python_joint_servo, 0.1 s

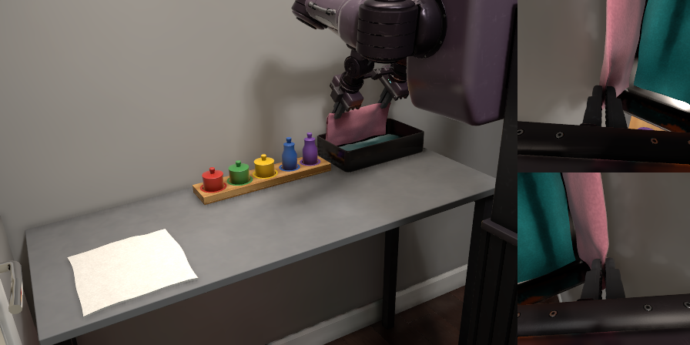R joints 99 44 -124 93 -40 -20 47, 628 -237 139, 54 -1 -84, 84 -1 54, 4. L joints 96 -6 -122 67 -52 -15 75, 632 -56 140, 55 -1 -84, -84 1 -55, 4. Torso joints 793. Base. Camera -657 839 646, 83 -39 -41, -45 -89 -7
right.servo_j([1.729, 0.762, -2.163, 1.628, -0.697, -0.349, 0.817])
right.gripper.move(0.004)
left.servo_j([1.671, -0.096, -2.135, 1.170, -0.915, -0.255, 1.308])
left.gripper.move(0.004)
torso.move(0.793)
base.move(0.000, 0.000, 0.000)

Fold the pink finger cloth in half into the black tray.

right.servo_j([1.727, 0.764, -2.161, 1.631, -0.717, -0.332, 0.823])
right.gripper.move(0.005)
left.servo_j([1.667, -0.094, -2.126, 1.173, -0.929, -0.236, 1.308])
